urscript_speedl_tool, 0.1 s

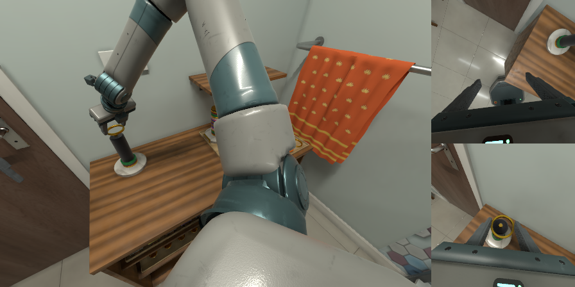R -411 370 520, -52 77 37, 58 -1 82, 65. L -490 299 157, 0 100 0, 40 0 92, 128. Base. Head -66 41. Camera 604, 0 66 75, 100 0 0

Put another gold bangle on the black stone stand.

speedl(in_tool([-0.007, 0.001, 0.014, 0.00, 0.00, 0.00]), a=5) # right
rq_move(136) # right
speedl(in_tool([0.000, 0.000, 0.000, 0.00, 0.00, 0.00]), a=5) # left
rq_move(0) # left
set_base([0.000, 0.000, 0.00])
set_head([0.00, 0.00])
